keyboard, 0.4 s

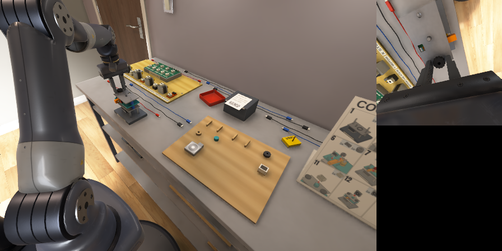R -316 399 696, 0 100 1, -75 0 -66, 31. Base. Camera 522, 0 67 74, 100 0 0

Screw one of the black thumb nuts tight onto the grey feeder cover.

> r1 q48 l1
